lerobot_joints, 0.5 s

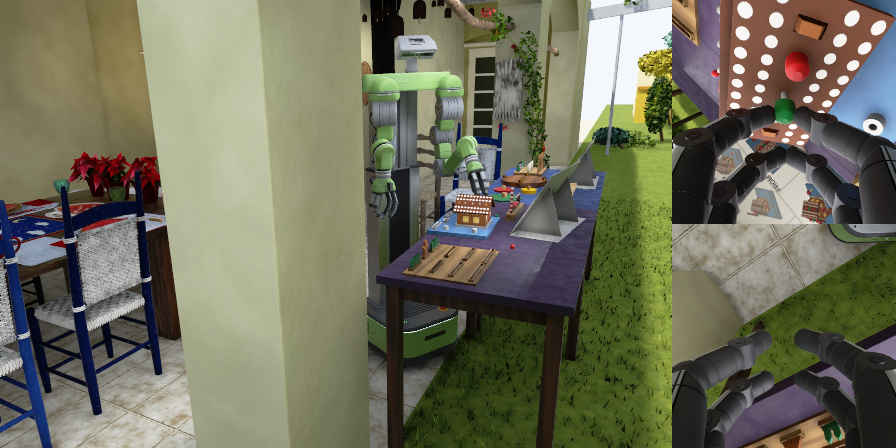R joints 38 -19 83 49 120 148 -8, 404 -446 926, 0 0 -100, 0 100 0, 16, tips 18 -16 146, 18 16 147, -18 16 147, -18 -16 146. L joints -21 -34 37 123 147 103 133, 440 64 945, 61 -22 -77, -61 50 -62, 11, tips 18 14 146, 18 -14 146, -18 -4 146, -18 8 146. Torso joints 708. Base. Camera 1990 -1605 1447, -83 49 -27, 52 86 -4
{"right_j1.pos": 37.5, "right_j2.pos": -19.1, "right_j3.pos": 82.8, "right_j4.pos": 49.2, "right_j5.pos": 119.9, "right_j6.pos": 148.1, "right_j7.pos": -7.8, "right_grip.pos": 13, "right_thumb_x.pos": 18.3, "right_thumb_y.pos": -16.1, "right_thumb_z.pos": 146.2, "right_index_x.pos": 18.4, "right_index_y.pos": 15.8, "right_index_z.pos": 146.6, "right_middle_x.pos": -18.4, "right_middle_y.pos": 16.3, "right_middle_z.pos": 146.6, "right_ring_x.pos": -18.4, "right_ring_y.pos": -16.1, "right_ring_z.pos": 146.3, "left_j1.pos": -20.8, "left_j2.pos": -33.8, "left_j3.pos": 36.9, "left_j4.pos": 122.6, "left_j5.pos": 146.9, "left_j6.pos": 103.3, "left_j7.pos": 133.3, "left_grip.pos": 9, "left_thumb_x.pos": 18.3, "left_thumb_y.pos": 13.8, "left_thumb_z.pos": 145.8, "left_index_x.pos": 18.4, "left_index_y.pos": -13.7, "left_index_z.pos": 146.0, "left_middle_x.pos": -18.4, "left_middle_y.pos": -3.8, "left_middle_z.pos": 146.3, "left_ring_x.pos": -18.4, "left_ring_y.pos": 7.5, "left_ring_z.pos": 146.2, "t1.pos": 708.2, "forward.pos": 0.0, "left.pos": 0.0, "turn_left.pos": 0.0}

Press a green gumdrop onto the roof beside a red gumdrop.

{"right_j1.pos": 37.5, "right_j2.pos": -19.1, "right_j3.pos": 82.8, "right_j4.pos": 49.2, "right_j5.pos": 119.9, "right_j6.pos": 148.1, "right_j7.pos": -7.8, "right_grip.pos": 13, "right_thumb_x.pos": 18.3, "right_thumb_y.pos": -16.4, "right_thumb_z.pos": 146.1, "right_index_x.pos": 18.4, "right_index_y.pos": 16.4, "right_index_z.pos": 146.8, "right_middle_x.pos": -18.4, "right_middle_y.pos": 16.2, "right_middle_z.pos": 146.6, "right_ring_x.pos": -18.4, "right_ring_y.pos": -16.4, "right_ring_z.pos": 146.1, "left_j1.pos": -22.0, "left_j2.pos": -33.3, "left_j3.pos": 36.3, "left_j4.pos": 121.9, "left_j5.pos": 146.2, "left_j6.pos": 102.3, "left_j7.pos": 134.5, "left_grip.pos": 0, "left_thumb_x.pos": 18.3, "left_thumb_y.pos": 8.2, "left_thumb_z.pos": 143.6, "left_index_x.pos": 18.4, "left_index_y.pos": -5.0, "left_index_z.pos": 142.6, "left_middle_x.pos": -18.4, "left_middle_y.pos": 6.5, "left_middle_z.pos": 141.1, "left_ring_x.pos": -18.4, "left_ring_y.pos": -2.2, "left_ring_z.pos": 141.8, "t1.pos": 708.2, "forward.pos": 0.0, "left.pos": -0.1, "turn_left.pos": 0.0}
